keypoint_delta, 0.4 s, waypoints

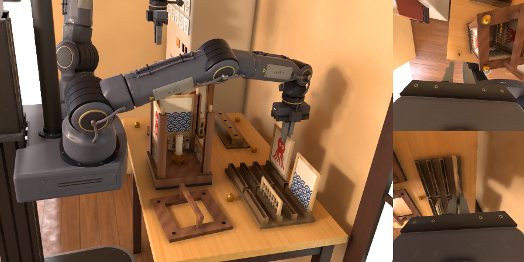R 331 585 1170, 1 100 0, 97 -1 26, 5. L -126 392 1573, 0 100 0, 33 0 -95, 20. Base. Camera 756, 3 44 90, 100 -6 0

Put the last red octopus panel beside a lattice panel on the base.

R468412503505501502496501500 L500500500 B500500500
